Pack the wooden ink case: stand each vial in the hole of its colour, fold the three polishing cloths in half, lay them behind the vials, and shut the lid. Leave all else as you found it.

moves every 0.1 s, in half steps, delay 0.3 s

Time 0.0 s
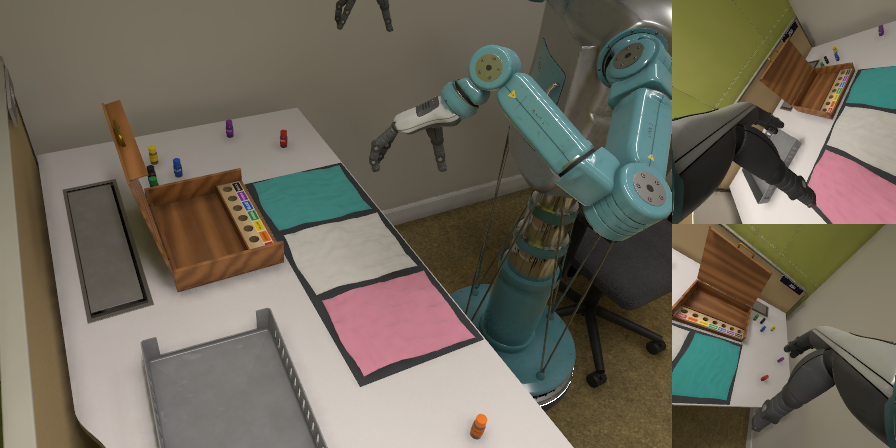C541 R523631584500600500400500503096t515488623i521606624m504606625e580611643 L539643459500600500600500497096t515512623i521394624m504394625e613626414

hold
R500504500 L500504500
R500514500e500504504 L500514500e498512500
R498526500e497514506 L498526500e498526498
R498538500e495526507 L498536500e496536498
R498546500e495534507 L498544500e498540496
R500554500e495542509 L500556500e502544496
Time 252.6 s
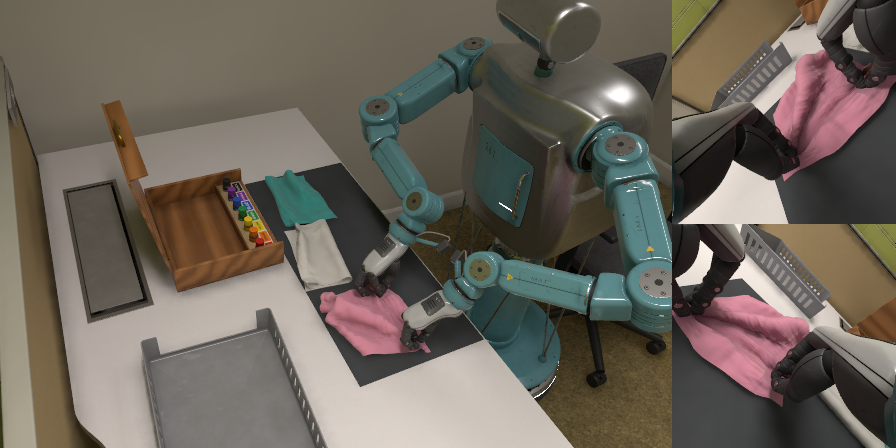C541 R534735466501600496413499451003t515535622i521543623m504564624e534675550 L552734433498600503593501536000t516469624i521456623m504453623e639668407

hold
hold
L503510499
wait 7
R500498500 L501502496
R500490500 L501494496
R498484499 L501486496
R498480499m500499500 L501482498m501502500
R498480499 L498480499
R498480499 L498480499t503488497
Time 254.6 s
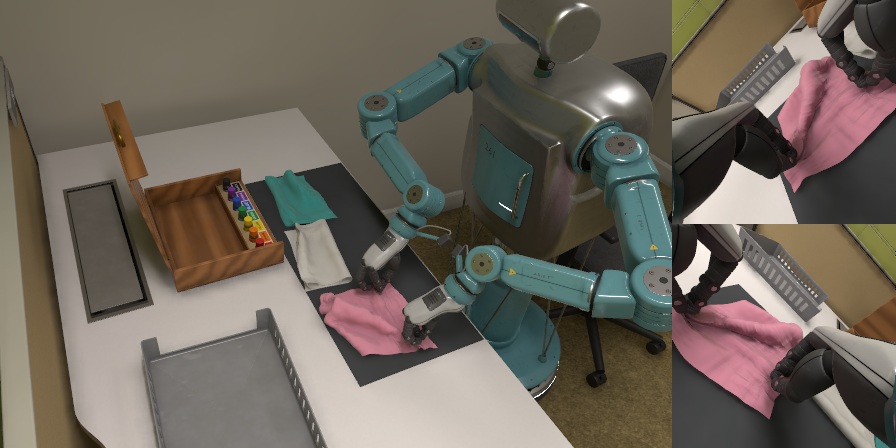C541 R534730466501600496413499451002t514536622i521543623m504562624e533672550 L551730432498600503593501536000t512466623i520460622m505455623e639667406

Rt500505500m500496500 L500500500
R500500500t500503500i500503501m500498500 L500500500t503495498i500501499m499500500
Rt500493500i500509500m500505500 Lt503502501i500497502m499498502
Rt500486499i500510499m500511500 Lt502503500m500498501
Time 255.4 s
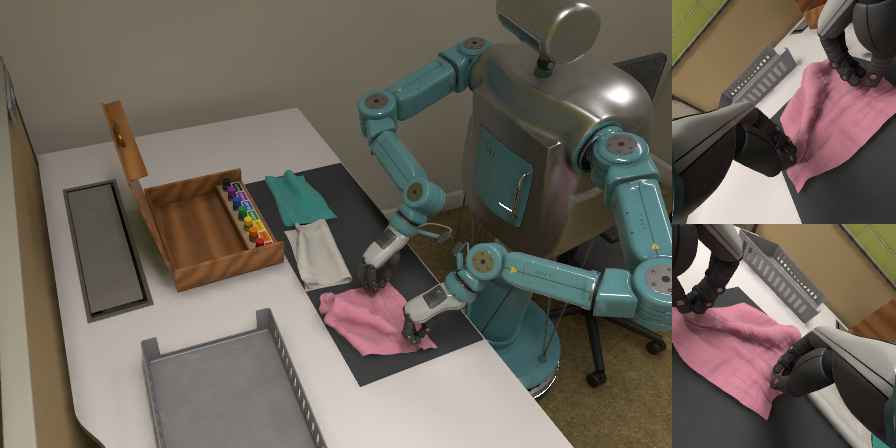C541 R534729465501600496413499451011t515534625i521557625m504562625e533672549 L551728432498600503593501536000t514464623i521452625m504451625e639666406

Lt500502502i500497502m500497502
R500500500502498501500i500502500 Lt500500502
R500500500 Lt500499501i501497501m500497501
R500500500501498503500 Lt501495500i500499500
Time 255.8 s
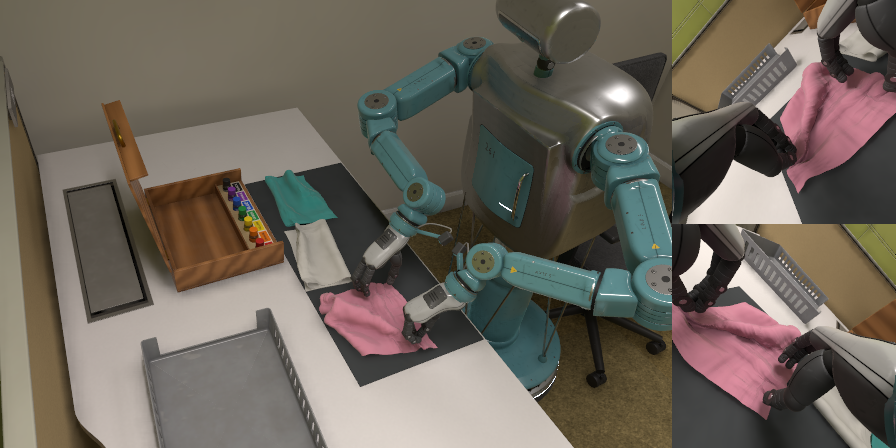C541 R534729465501600497414499450052t515513624i521580625m504581625e533672549 L551728432498600503593501536000t515462623i521453624m504453624e639666406

Lt500495500
R500500500500498500500 Lt500495500
R500500500500498500500 Lt501496498i500504498m500501499
Lt501497499i500504499
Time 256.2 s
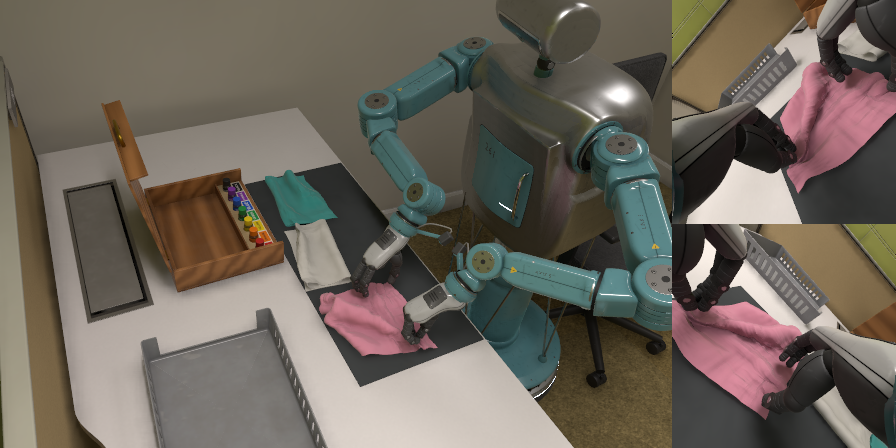C541 R534729466500600498414499449056t515511624i521582625m504582625e533671549 L551728432498600503593501536000t515461624i521449626m504450625e639666406

R500502500502498501500 Lt501497499
hold
R502500501
R502500501500498500500
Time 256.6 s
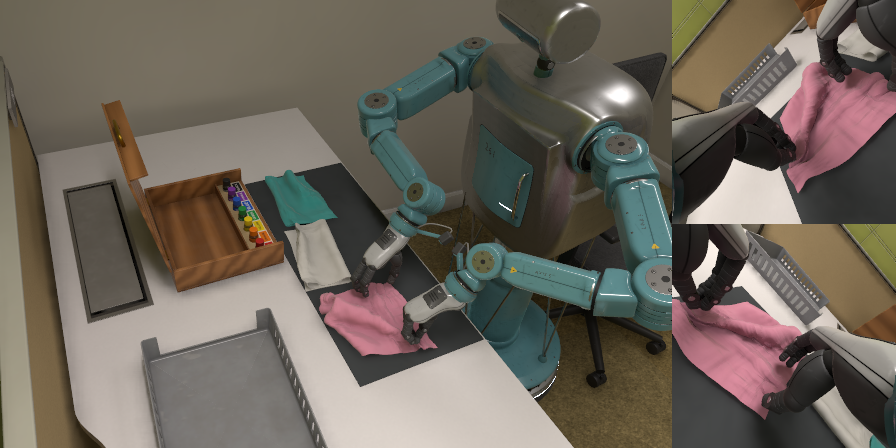C541 R534729466500600498415499448056t515511624i521582625m504582625e533671549 L551728432498600503593501536000t515459624i521449625m504450625e639666406

hold
R499500502502498501500
hold
R500502500501498503500
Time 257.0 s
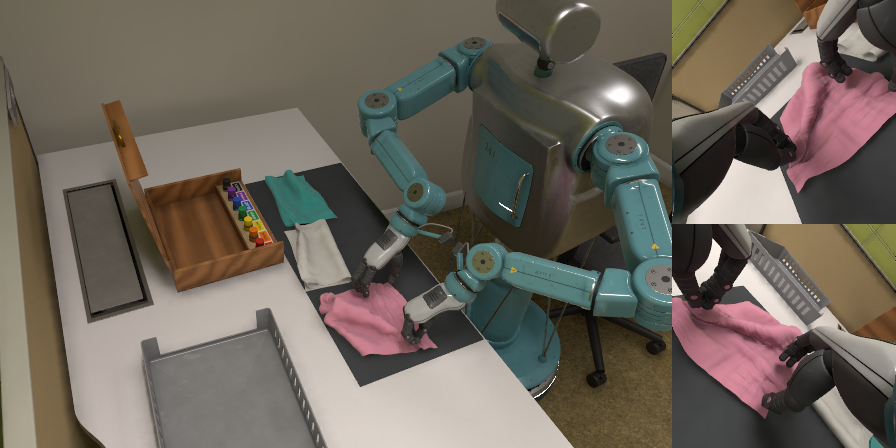C541 R534729466500600499415499447056t515511624i521582625m504582625e533671549 L551728432498600503593501536000t515459624i521449626m504450625e639666406

hold
hold
R500500500500498500500
hold
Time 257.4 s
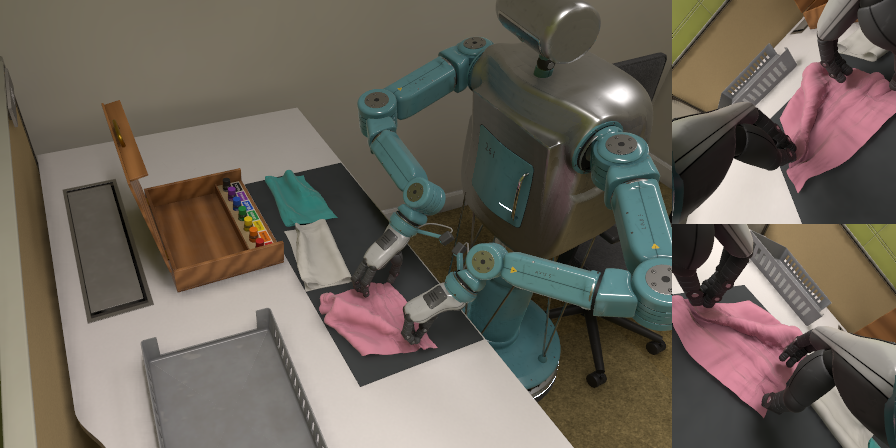C541 R534729466499600500416499446056t515511624i521582625m504582625e533671549 L551728432498600503593501536000t515459624i521449626m504450625e639666406

R500502500502498501500
hold
R500502500
R499504502502498501500
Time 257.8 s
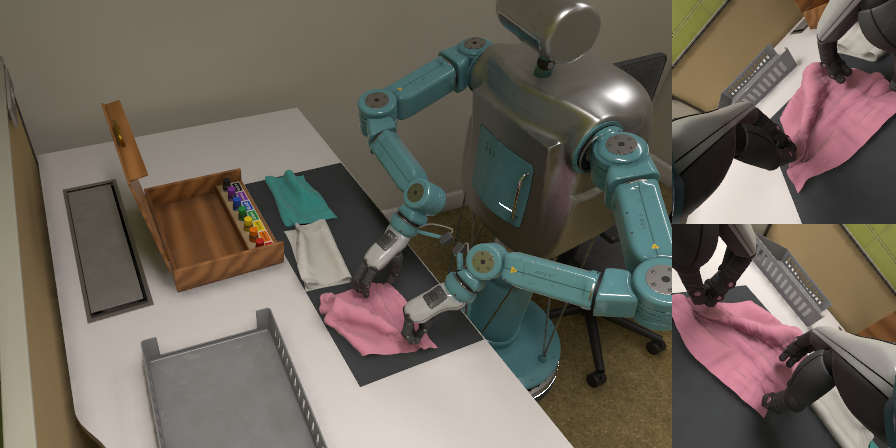C541 R534729466499600500417499445056t515511624i521582625m504582625e533671549 L551728432498600503593501536000t515459624i521449626m504450625e639666406

hold
R500506500e503514503
R502506501e503520503
R500506500e503520503
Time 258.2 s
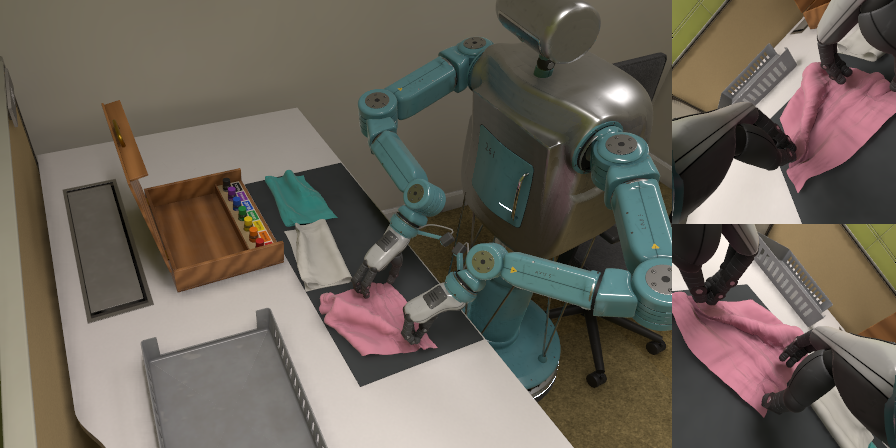C541 R534730466498600501417499444056t515511624i521582625m504582625e533671549 L551728432498600503593501536000t515459624i521449626m504450625e639666406

R500506500e503512503
R500506500e504506501
R502506501502498501500e502504501
R500508500
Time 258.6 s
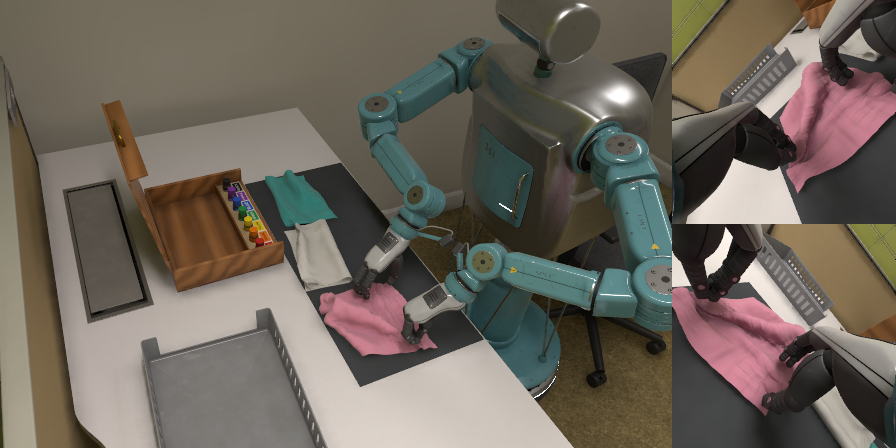C541 R534731466498600502418499443056t515511624i521582625m504582625e533674549 L551729432498600503593501536000t515459624i521449626m504450625e639666406

R500506500
R500506500
R502506501
R500506500
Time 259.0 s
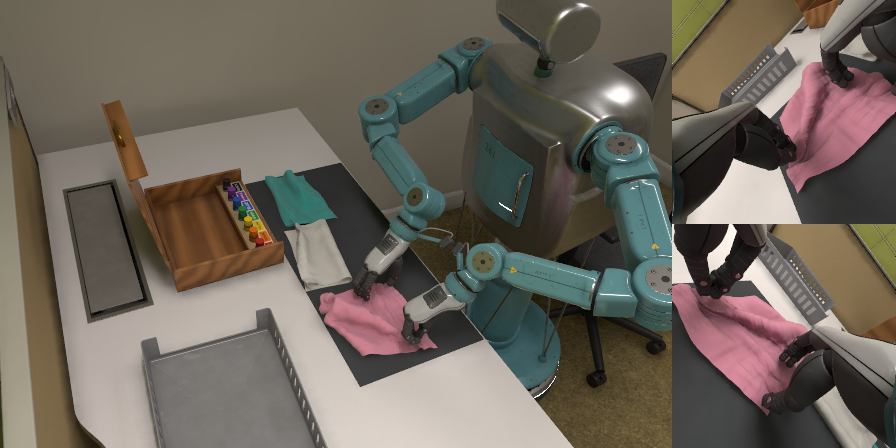C541 R534732466498600502418500443056t515511624i521582625m504582625e534675549 L551729432498600503593501536000t515459624i521449626m504450625e639666406

R500504500499498502500
hold
R500500500500500500500
hold
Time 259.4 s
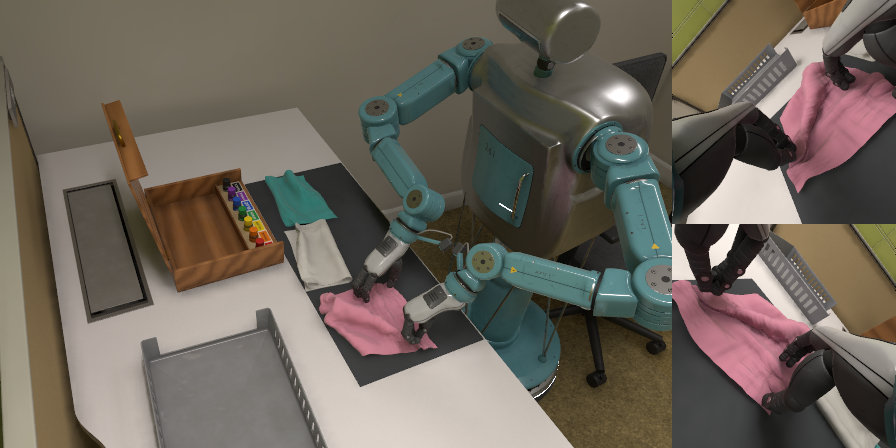C541 R534733466498600502418500443056t515511624i521582625m504582625e534676549 L551728432498600503593501536000t515459624i521449626m504450625e639666406

hold
Lt501501500i500498500m500496501
R500498500 L498500499498502499500t500514501i501486502m500484502
L498500499498504499500t500524501i500475501m500474502
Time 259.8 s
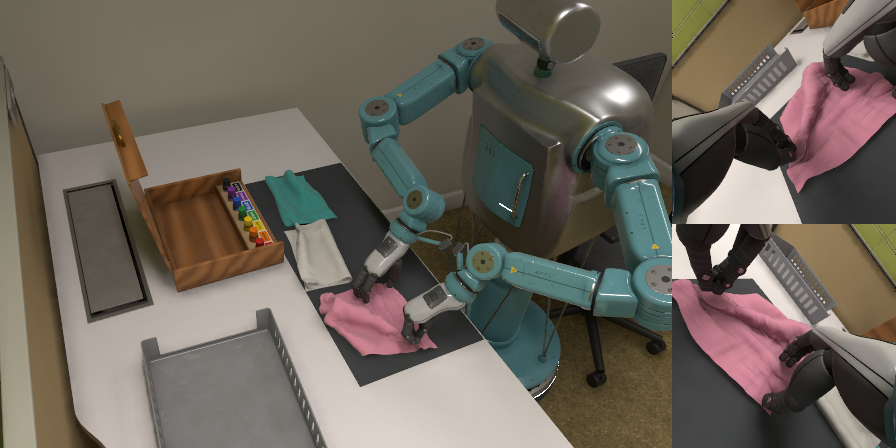C541 R534734466497600502418499442056t515511624i521582625m504582625e534676549 L551728432498600503593501536000t515459624i521449626m504450625e639666406

L499498497498504499500t500525500i499475500m500474500
L501498498498504499500i499483498
R499498497 L499500497t500508499i500491499
L498500499498504499500i500496499
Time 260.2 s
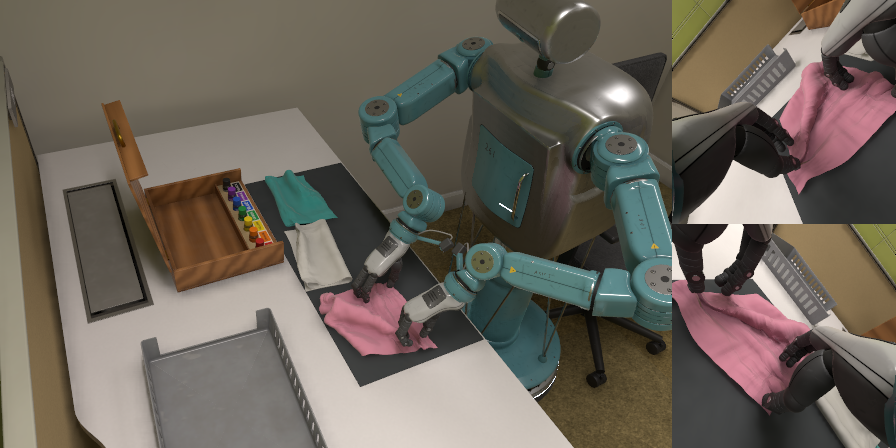C541 R534733466497600502418499442056t515511624i521582625m504582625e534676549 L551728432498600502594501535030t515476626i522432627m504430627e639666406

L498500499
L498500499498504499500
hold
L500500500498504499500
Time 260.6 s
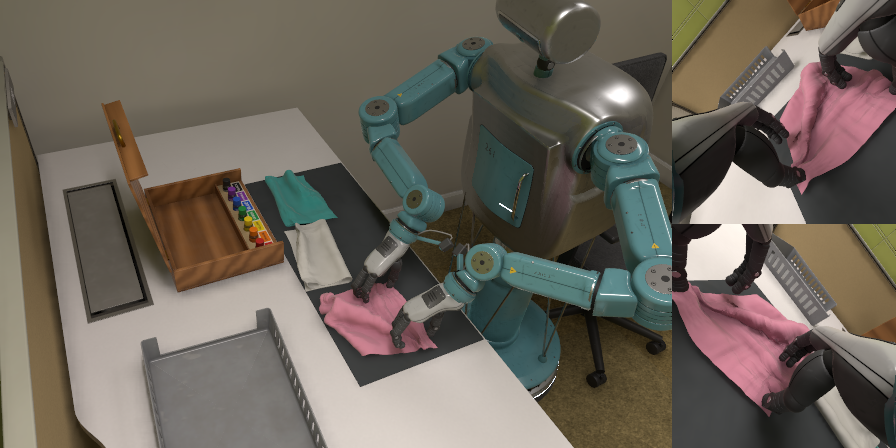C541 R534733466497600502418499442056t515511624i521582625m504582625e534676549 L551728431499600500595501532054t515487625i521419625m504419626e639666406

R501498498 L498500499
L499502497498504499500
hold
L500502500498502499500
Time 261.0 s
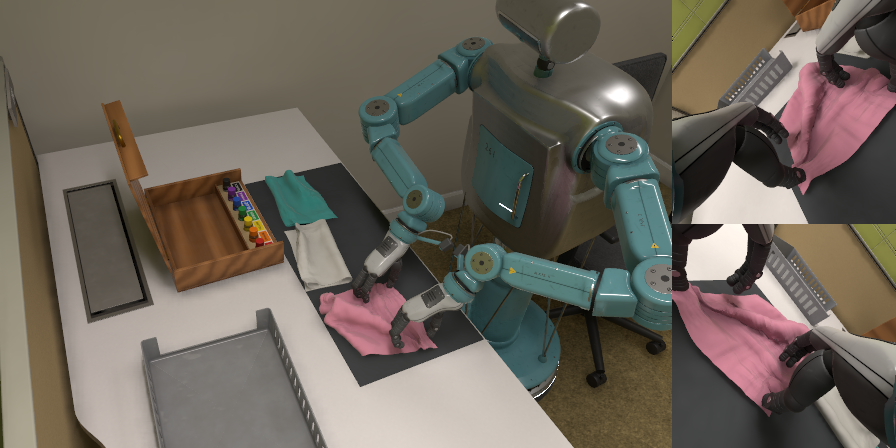C541 R534733466497600502418499442056t515511624i521582625m504582625e534676549 L551728431499600499595501530054t515488625i521419625m504419626e639666406

R499500497498502499500 L498504499498504499500
L498506499
L498508499498502499500
R500502500 L500510500
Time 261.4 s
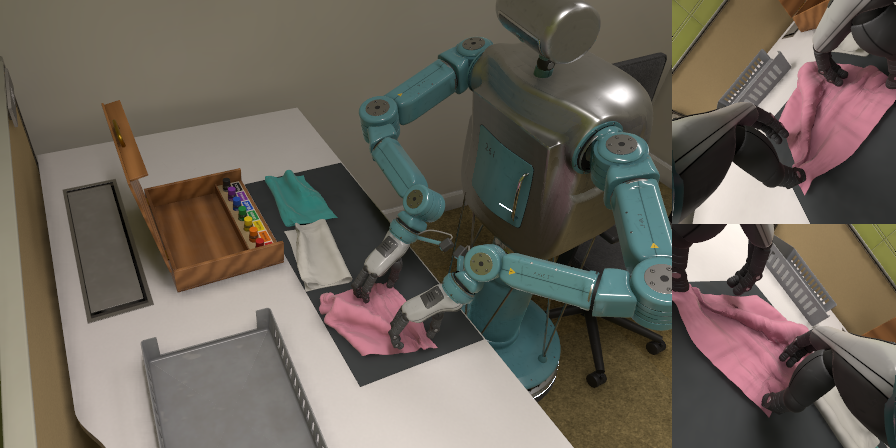C541 R534733466497600502418499442056t515511624i521582625m504582625e534675549 L551729431500600498596501528054t515488625i521419625m504419626e639666406

L500512500
L500512500
L500510500
R500502500 L499510502
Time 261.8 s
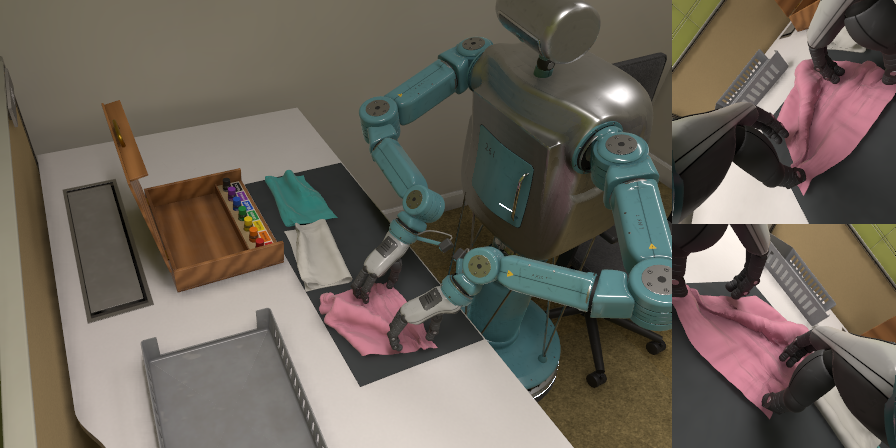C541 R534733465498600501418499443056t515511624i521582625m504582625e534676549 L550731431500600497596501526054t515488625i521419625m504419626e638666406

L499510502
L500508500
hold
hold
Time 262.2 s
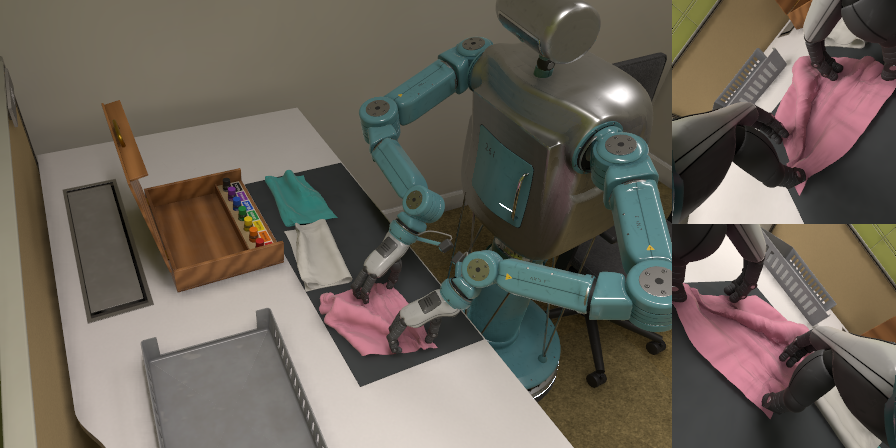C541 R534733465498600501418499443056t515511624i521582625m504582625e534676549 L550733431500600497596501526054t515488625i521419625m504419626e638667407

hold
R498502499 L500502500
R498504499 L500506500
R500506500 L500508500
L500506500
R500504500 L500508500
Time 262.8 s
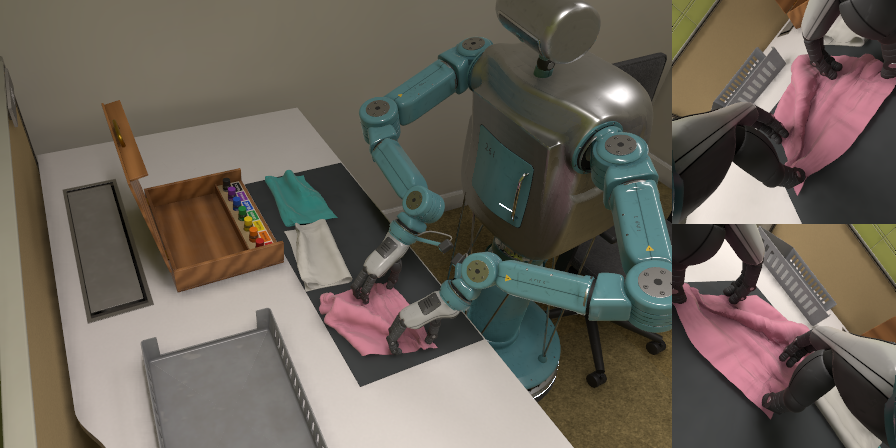C541 R534734465498600501418499443056t515511624i521582625m504582625e534676549 L550734431500600497596501526054t515488625i521419625m504419626e638668407

R500506500
R500508500
L501506498t501500500
hold
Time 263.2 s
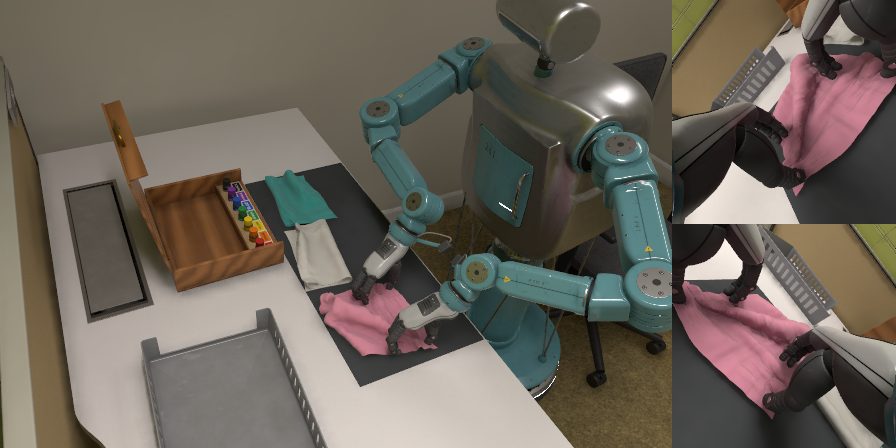C541 R534734465498600501418499443056t515511624i521582625m504582625e535676549 L550734431500600497596501526054t514488624i521419625m504419626e638668407

Lm500499499
Rt501501500 Lt501499500
hold
Rt501502500i500499500m500499500 Lt501498500i500501500m500501500
Rt501506500i500495500m500495500 Lt501495500i500505500m500504500
R500506500
Ri500495500m500495500 Li500505500m500504500
Ri500495500m500495500 Li500505500m500504501
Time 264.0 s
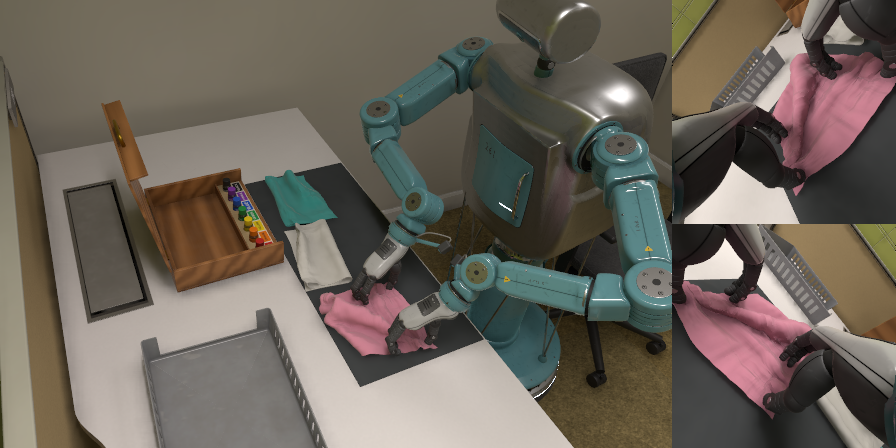C541 R534734465498600502418499443056t515511624i521582625m504582625e535676549 L550734431500600497596501526055t515488624i521419625m504418625e638668407

R498504499i500495500m500495500 Li500505500m500504501
Rt501501500i500495500m500495500 Lt500499500i500505500m500504500
Ri500495500m500495500 Li500505500m500505500
Ri500495500m500495500 Li500505500m500505500
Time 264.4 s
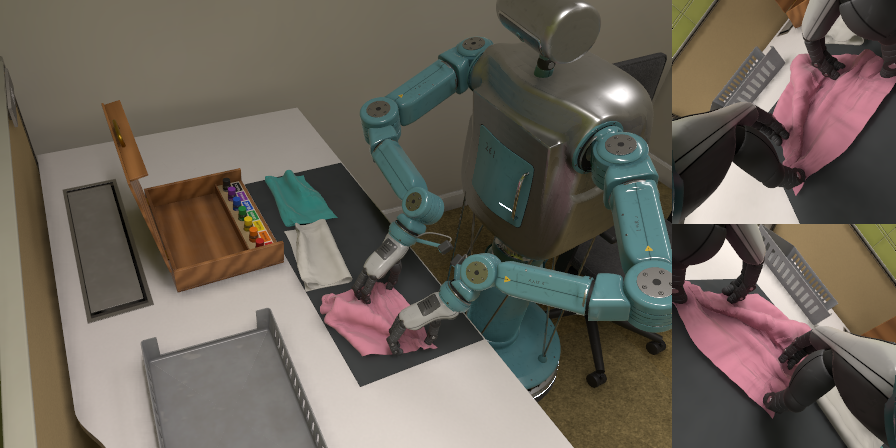C541 R534734465498600502418499443049t514512624i521577625m504576625e535676549 L550734431500600497596501526050t515488624i521423625m504423625e638668407

R500506500i500495500m500495500 Li500506500m500505500
Ri500494500m500495500 Li500506500m500505500
Ri500494500m500495500 Li500502499m500505500
Ri500498499m500495500 Li500502499m500505500
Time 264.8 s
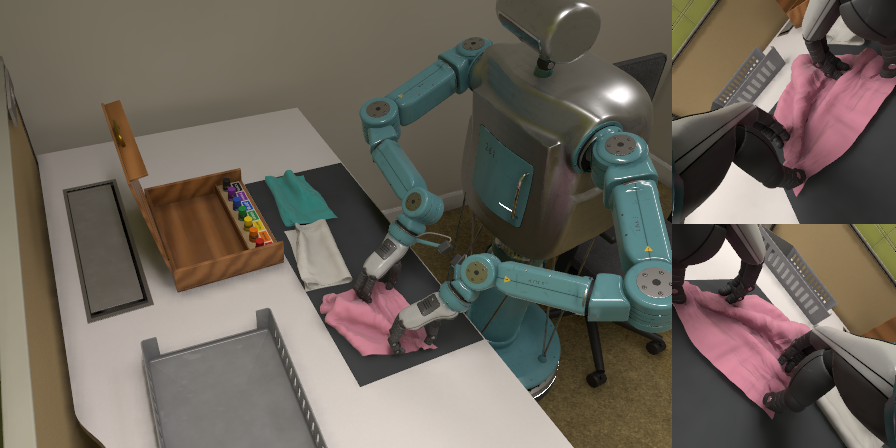C541 R534734465498600501418499443044t515512624i521572626m504569625e535676549 L550734431500600497596501526046t515489624i521426626m504430625e638668407

R501506503m500495500 Lm500505500
Rm500495500 Li500501500m500505500
Rm500495500 Lm500506500
R500506500i500501501m500494500 Lm500506500
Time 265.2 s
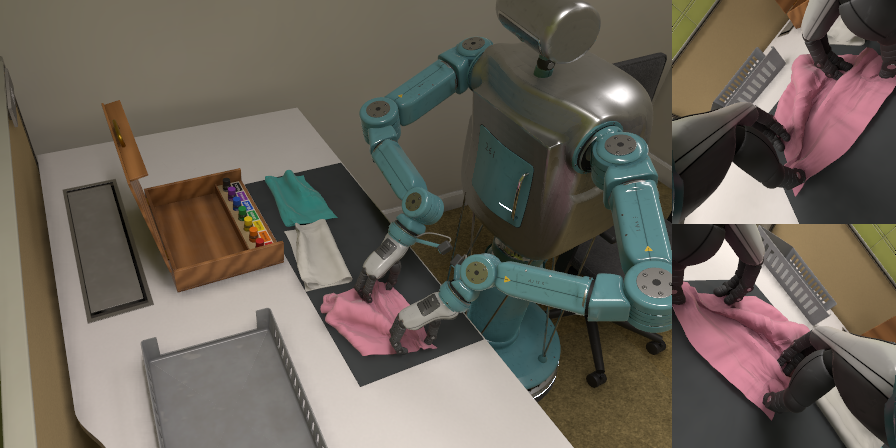C541 R534734465497600501418498443040t515512624i522570626m504563625e535676549 L550734431500600497596501526041t514488624i521427625m504436626e638668407

Rm500494499 Lm500504499
Rt500506500i500499500m500498499 Lt501488499i500506499m500504498
Rt501520498i499490497m500495497 L504508499t502475496i500514497m500507496
Rt502532494i499482495m500492496 Lt503464491i499520494m501510495
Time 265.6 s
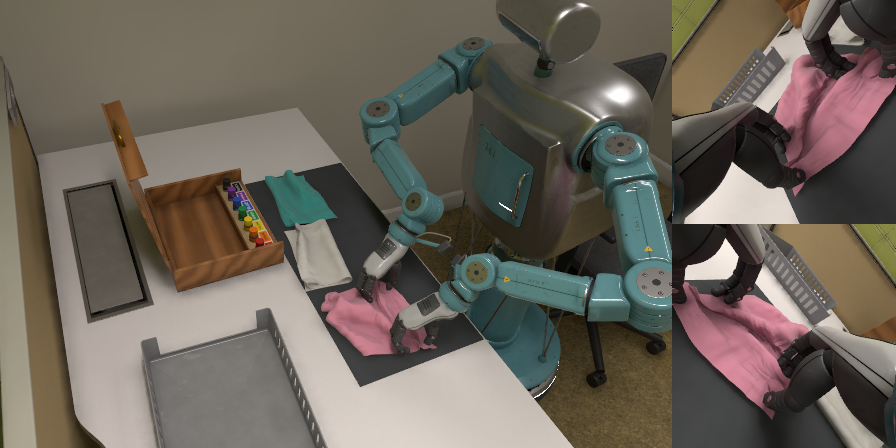C541 R534734465497600501418499443037t515512624i522570626m504559626e535676549 L550734431499600497596501526039t515488624i521428625m504440626e638668407

Rt503536490i499480493m500490495 Lt503467490i499518494m501510496
Rt503527491i499485495m501490497 Lt502480493i500512496m500509498
R500502500i500489497m501491498 L500502500t502485495i500510497m500509498
R500504500 Lt502484494i500511497m500509497
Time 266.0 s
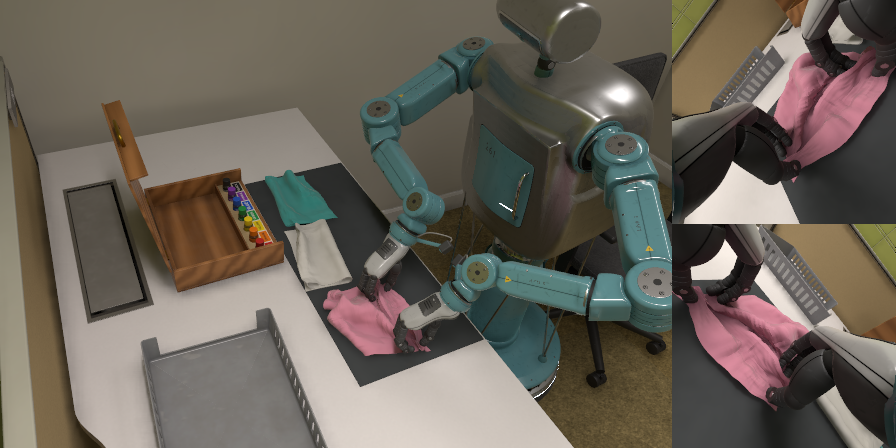C541 R534735465498600502418499443015t515526623i521560623m504553623e535676549 L551735431500600497596501526008t516468621i521442622m504447622e638668407

R500506500t501518493i500487495m500489496 L498506499t501481493i499512496m501510497
Rt501520492i499486495m500489496 Lt501480492i499513495
R502508501t501521491i498486494m500488495 L500508500t501478491i499514495m501511496
Rt501522491i497485494 Li500514494
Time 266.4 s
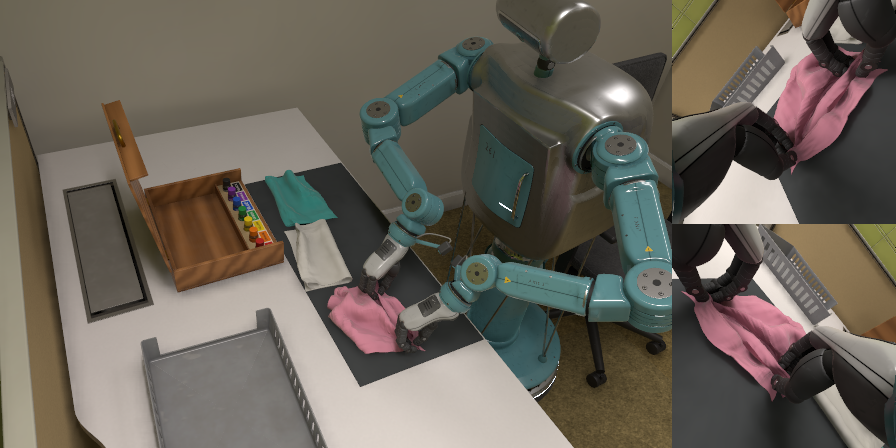C541 R534735465497600501418499443000t517538621i521553622m505549624e535676549 L550735431500600497596501526000t517462621i521446622m504452623e638669407

Rt501523490i497484493 Lt502476490i500515494
Rt501524490 L503508499t502475490
R499506502i498483492 Li500516493
R497506503503500499500 L500506500t502475489
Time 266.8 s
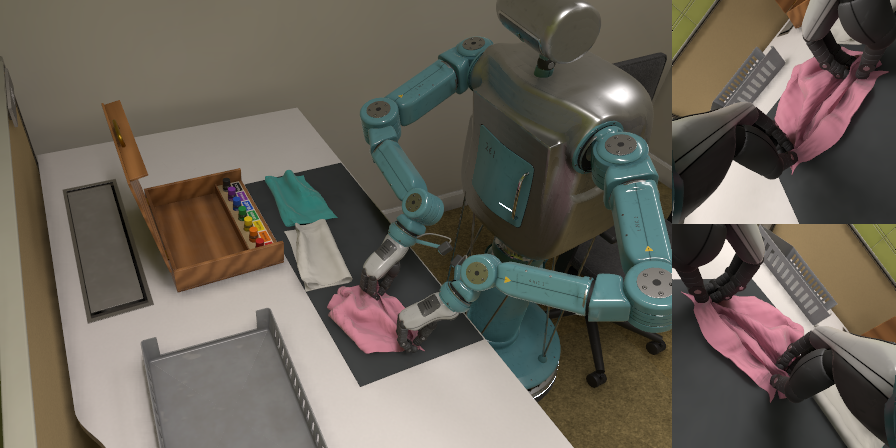C541 R534735465497600501418498443000t518537622i523552623m504545624e535676549 L550735431499600497596501526000t517463622i520448623m504455624e638668407

R497508501 Lt502474489
Rt501525489i501482492
R500506500 Li501517492
Ri500481491
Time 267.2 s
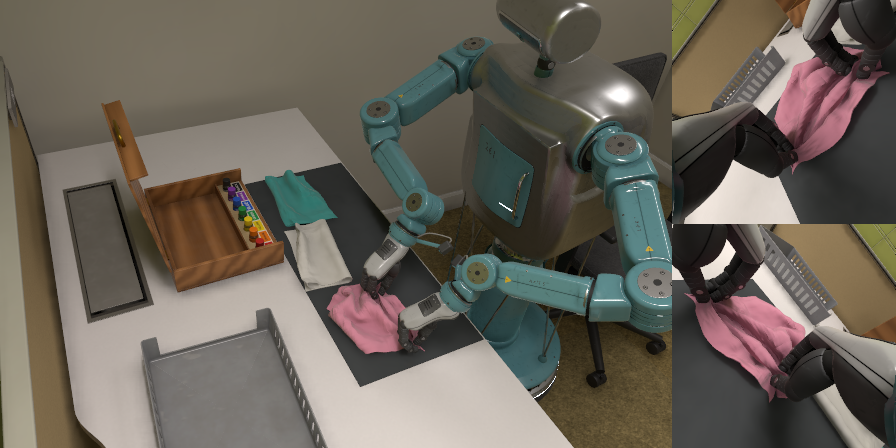C541 R534735465498600502418499443000t518538622i519553624m504544624e535676549 L550734431500600497596501526000t517463622i519448623m504456624e638668407

Lt501474488
R500506500t500526488 L500506500i500518492
hold
hold
Lt501473487
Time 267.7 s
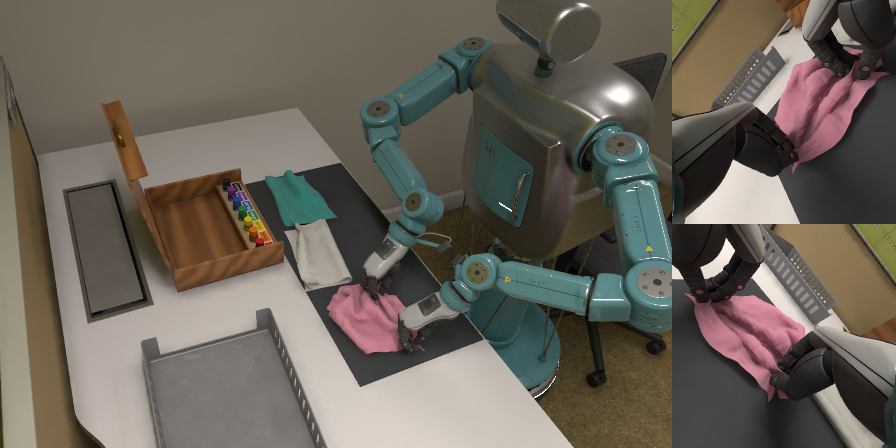C541 R534735465498600502418499443000t518538622i520552624m504543623e535676549 L550734431500600497596501526000t518463623i520448624m504456624e638668407

hold
L500506500
hold
hold
Li499518491
hold
L500508500
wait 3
R498492499 L500492500
R498478499 L497478501
R498466499 L496468501502500501500
R498462499498500499500i499480491 L497464501
R499464497 L498464499
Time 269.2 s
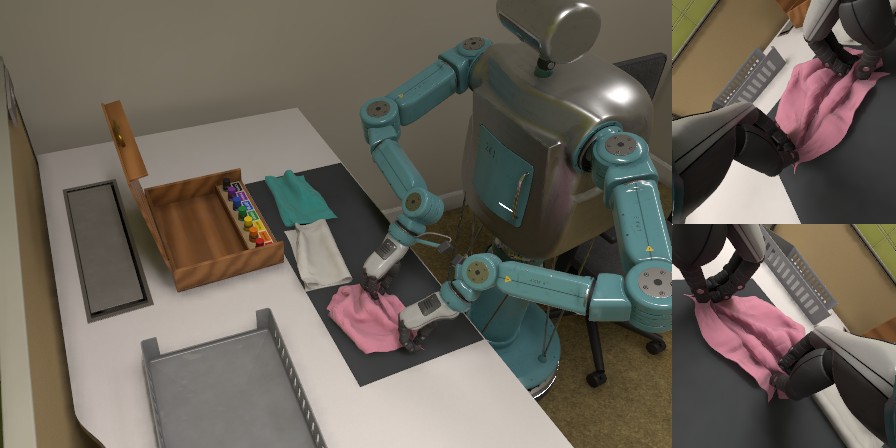C541 R534734465498600502418499443000t518538622i520553624m504543623e534676549 L550734431500600497596501526000t519463623i521449624m504458623e638668407

R497464497 L495464496
R494464498 L493464496
R492464498 L493464496
R491466495499498502500 L492466498
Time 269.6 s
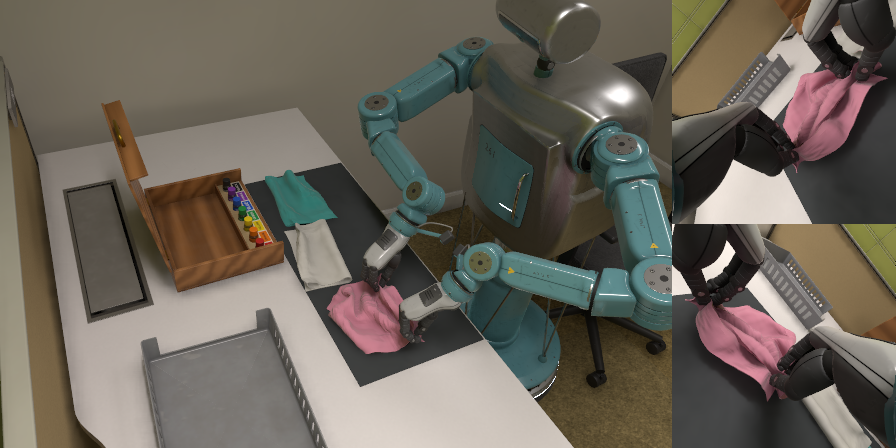C541 R533727465498600501418499443000t518538623i521552625m504543623e533672549 L550726431500600498596501526000t519463623i521449624m504459623e638666406

R491466495 L490466497501500503500
R489466495497500501500 L489466495
R489468495 L487466494499500502500
R487466494499500502500 L487466494
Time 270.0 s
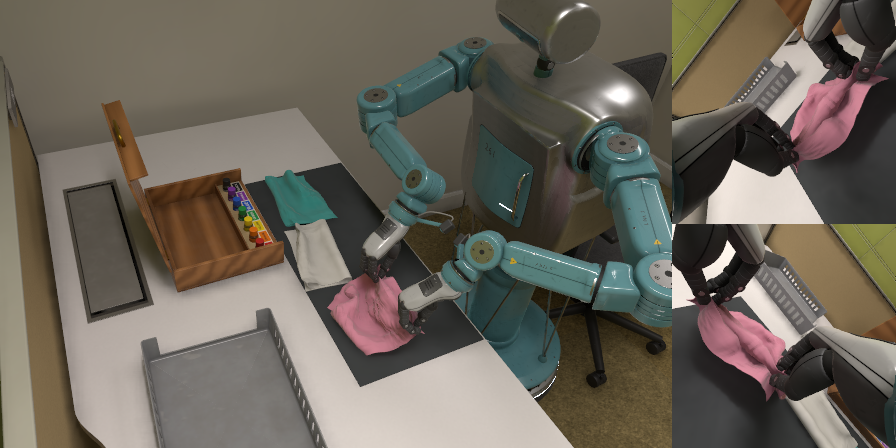C541 R532719464498600501418499442000t518538623i521552625m504543623e532668549 L548719430500600498596501526000t519463623i521449624m504459623e638663406

R489466495499500502500 L487468494499500502500
R489466495 L489468495e492480500
R487466494499500502500e497466497 L489468495499500502500e494482500
R487468494e499464497 L487466494
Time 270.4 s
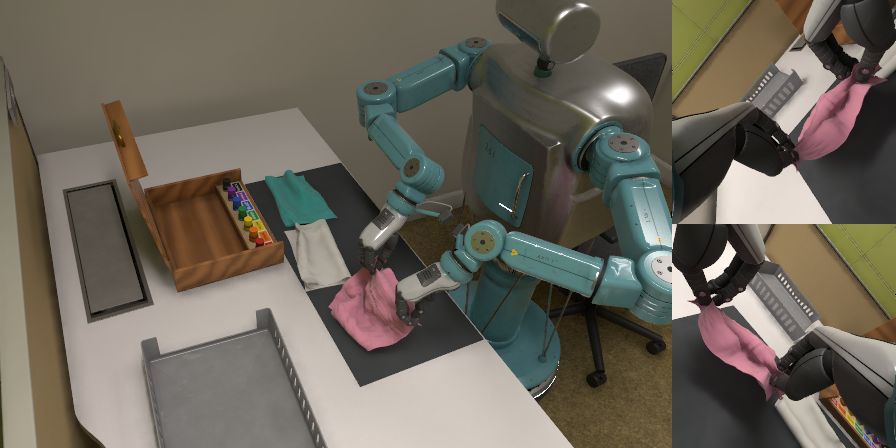C541 R529712463497600500418497442000t518538623i521552625m504543623e531664549 L546712429498600498596502526000t519463623i521449624m504459623e637661406

R487468494497500501500 L487468494499500502500
R487468494497500501500 L485468493499500504500
R485468493499500504500 L485468493
R483468493499500504500 L483468493499500504500
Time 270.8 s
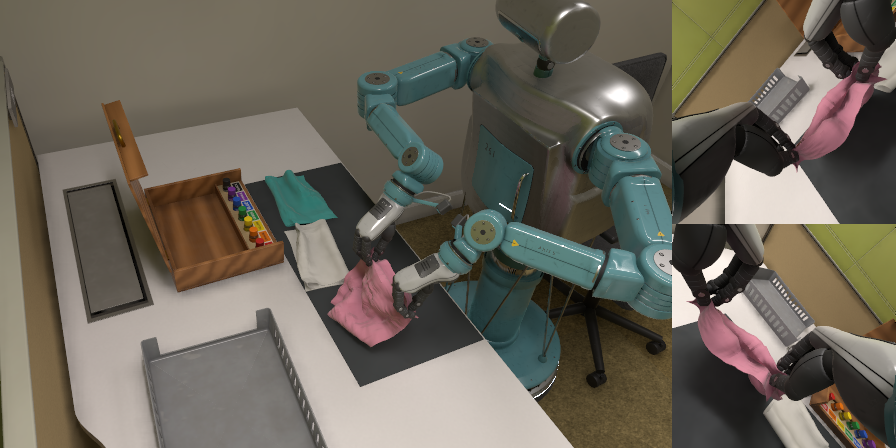C541 R527705462495600499418496442000t518538623i521552625m504543623e531658548 L543704428497600498596504526000t519463623i521449624m504459623e636658406

R483468493 L483468493
R483468493497500501500 L483470493499500502500
R484468491497500503500e501476498 L484470491499500504500
R484470491497500503500e503466499 L484470491
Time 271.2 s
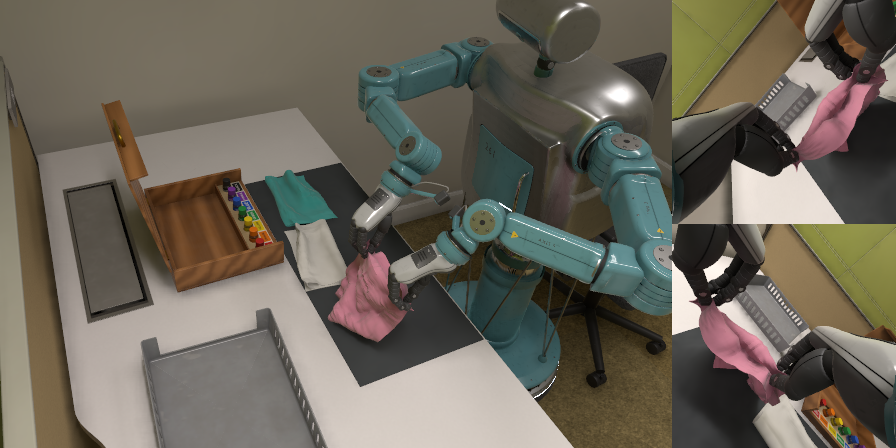C541 R524698460494600498419494442000t518538623i521552625m504543623e531654548 L540697426494600497596506526000t519463623i521449624m504459623e634656406

R483470493 L483468493499500504500
R483468493499500504500 L483468493
R483470493499500504500 L483470493499500502500
R484468491497500503500 L482470490499500504500
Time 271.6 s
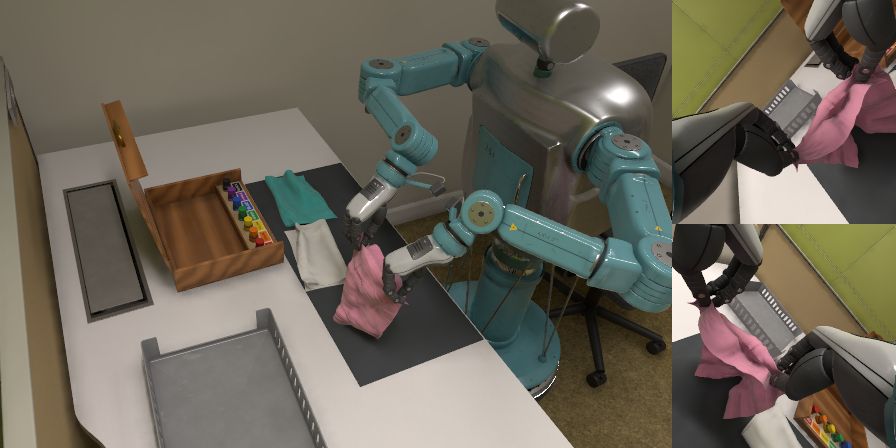C541 R520691458492600496419491443000t518538623i521552625m504543623e531648547 L536691424492600496596508526000t519463623i521449624m504459623e631654406

R483470493 L483470493
R483470493497500501500 L483470493499500504500
R483470493499500504500 L484472491
R485474493499500504500 L485476493499500502500
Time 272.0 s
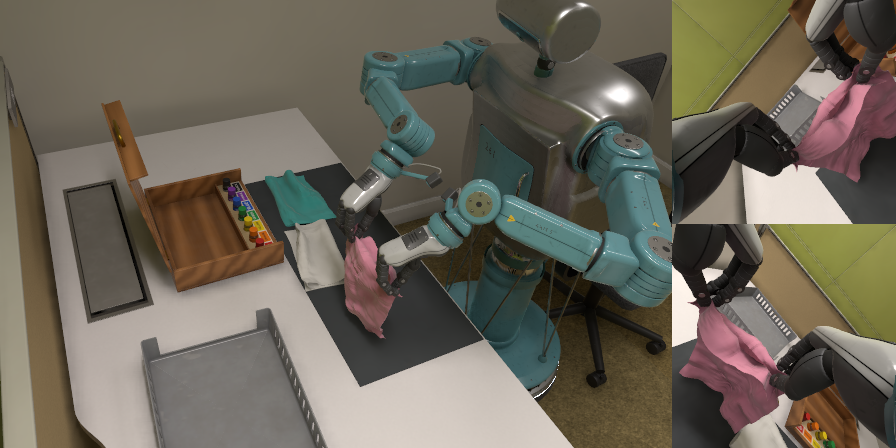C541 R516683457490599495419488443000t518538623i521552625m504543623e532644546 L532684423490599496596511526000t519463623i521449624m504459623e628651407

R489480495 L489480496499500502500
L494488498
hold
hold
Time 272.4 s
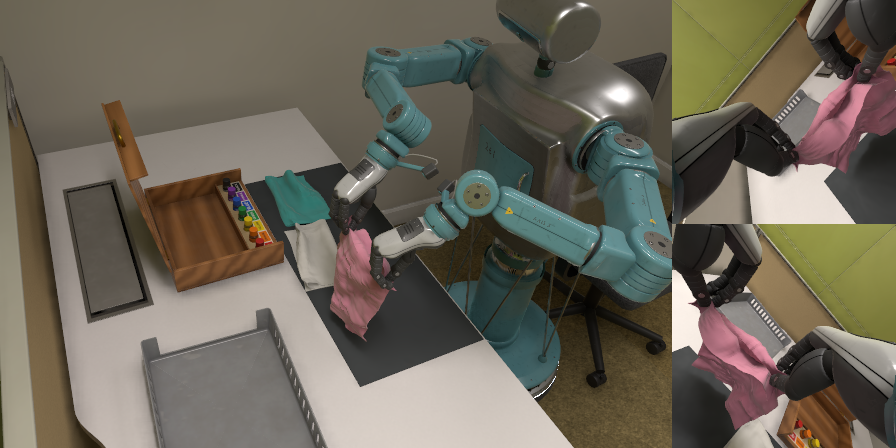C541 R513678455488599494419487443000t518538623i521552625m504543623e533642546 L529678421488599495596512526000t519463623i521449624m504459623e626650407

R500500500
hold
hold
hold
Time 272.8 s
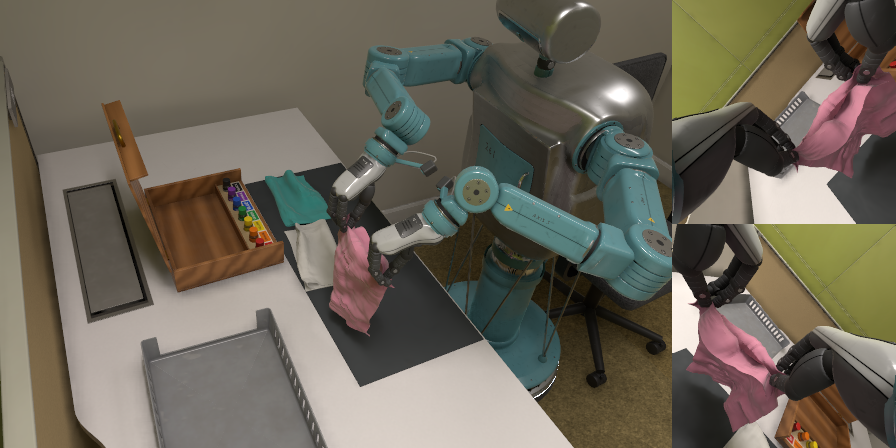C541 R512677455488599494419486443000t518538623i521552625m504543623e534641545 L528677421488599495596513526000t519463623i521449624m504459623e625650408

hold
hold
hold
hold
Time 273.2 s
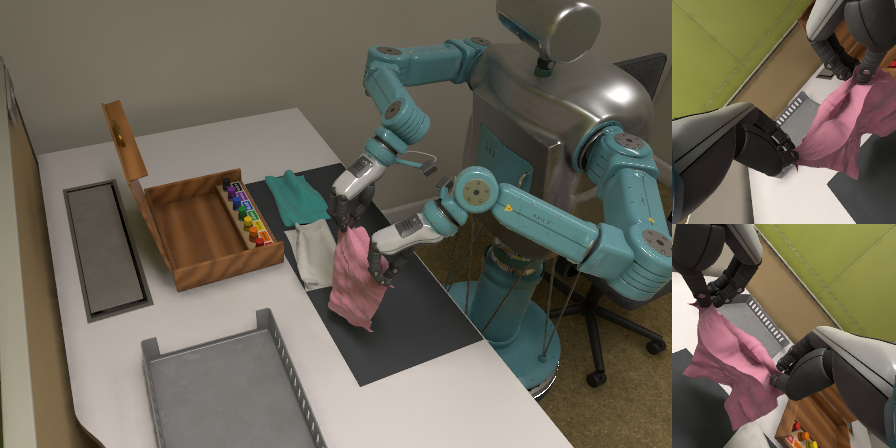C541 R512677455488599494419486443000t518538623i521552625m504543623e534641545 L528677421488599495596513526000t519463623i521449624m504459623e625650408

hold
hold
hold
hold
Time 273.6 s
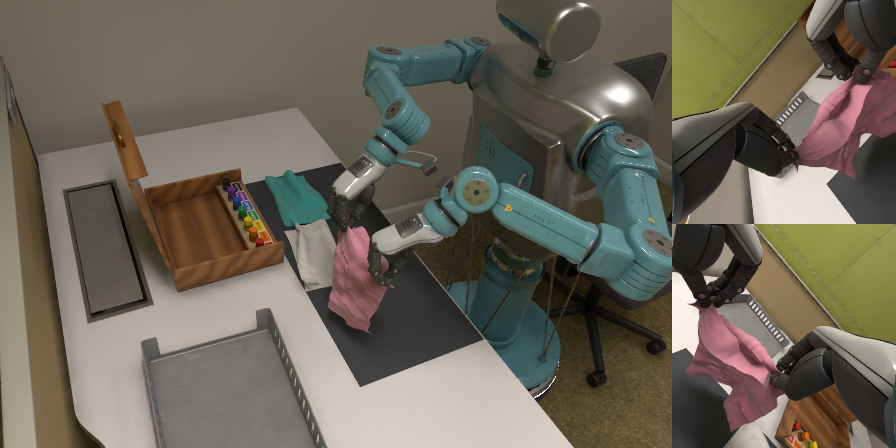C541 R512677455488599494419486443000t518538623i521552625m504543623e534641545 L528677421488599495596513526000t519463623i521449624m504459623e625650408

hold
hold
hold
hold
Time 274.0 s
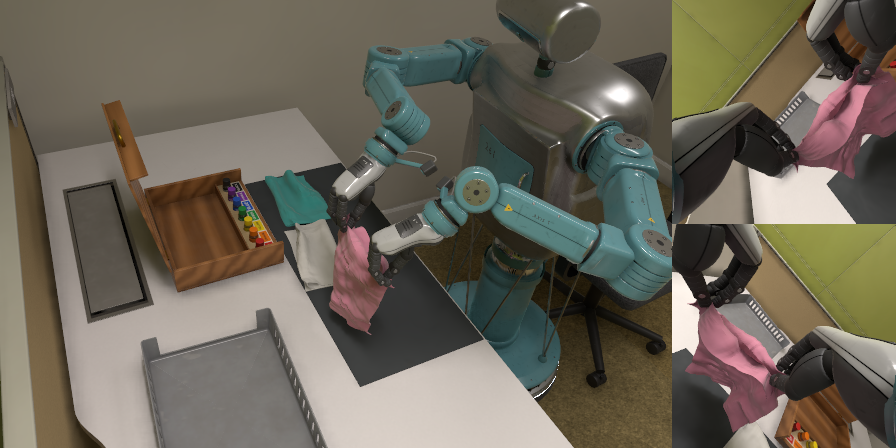C541 R512677455488599494419486443000t518538623i521552625m504543623e534641545 L528677421488599495596513526000t519463623i521449624m504459623e625650408

hold
hold
R494512498 L495510494
R489524496500502500500 L488522490499498502500
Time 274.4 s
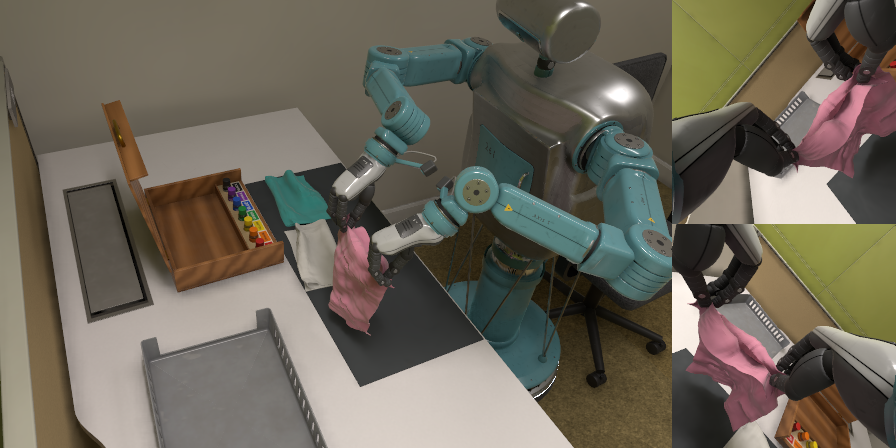C541 R512677455488599494419486443000t518538623i521552625m504543623e534641545 L528677421488599495596513526000t519463623i521449624m504459623e625650408

R487530496 L485528489499496502500
R487528496498502499500 L486528490500494500500
R487528496498504499500 L490526491
R487530496 L494528494498496499500
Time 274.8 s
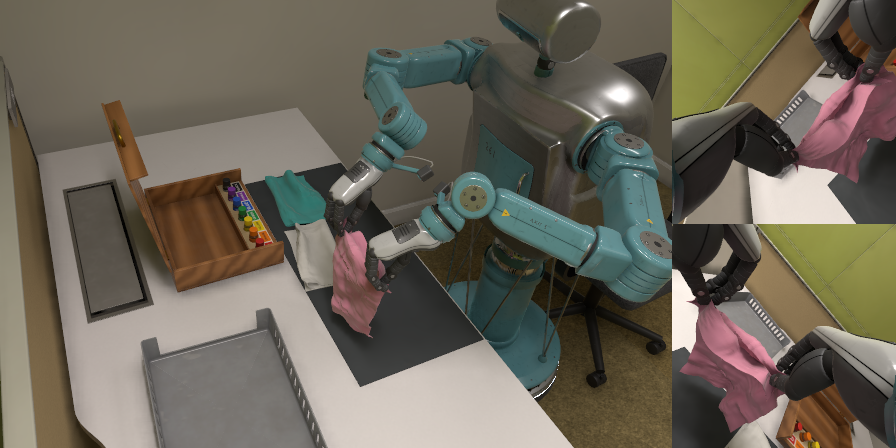C541 R511680454488599494419487443000t518538623i521552625m504543623e534642545 L527680420487599495595514527000t519463623i521449624m504459623e625651408

R487528494499502502500 L503528499499496497500
R487528496499502502500 L513526504501498496500e509500497
R490530499500504500500 L520522508501500496500
R496530501 L522520509501500496500
